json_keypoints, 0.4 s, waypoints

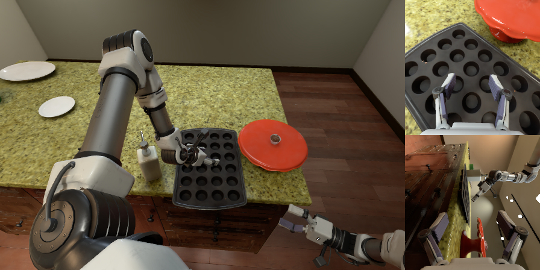R 499 64 62, -29 96 0, 0 0 100, 96. L 501 403 65, 72 -4 -69, -5 -100 0, 69. Camera 114 59 738, 49 48 -73, 70 -71 0
{"right": {"points": [533.6, -50.9, 62.3, 498.9, 64.0, 4.3, 499.0, 64.0, 120.2]}, "left": {"points": [415.1, 407.7, 148.8, 498.8, 358.3, 65.5, 503.7, 447.6, 65.4]}}

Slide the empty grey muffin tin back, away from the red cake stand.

{"right": {"points": [533.6, -50.5, 62.3, 498.9, 64.3, 4.2, 498.9, 64.4, 120.2]}, "left": {"points": [416.3, 405.2, 127.6, 502.1, 359.5, 44.3, 502.8, 448.9, 44.0]}}
